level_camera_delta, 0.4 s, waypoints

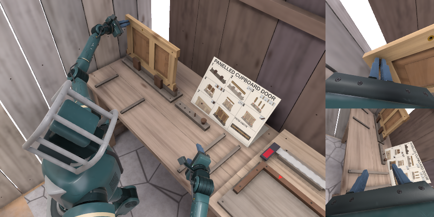R 136 945 577, -2 46 89, 45 -79 42, 67. L -205 854 1419, 68 19 71, 48 62 -62, 7. Base. Camera 1170, 1 75 66, 100 -1 0

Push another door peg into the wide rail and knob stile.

R500500500 L494502494503501497493 B500500500
